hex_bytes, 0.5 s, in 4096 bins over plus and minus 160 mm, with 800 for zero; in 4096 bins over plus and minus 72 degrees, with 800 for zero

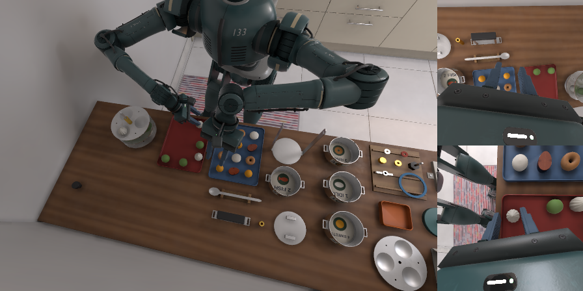R -139 767 442, 50 86 1, 4 -1 -100, 42. L -44 587 194, -24 86 -44, -87 0 49, 36. Base. Camera 833, -5 93 37, 100 6 0

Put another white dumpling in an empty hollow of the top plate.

73581096F8008008009EC800800800800800800ABA800800800
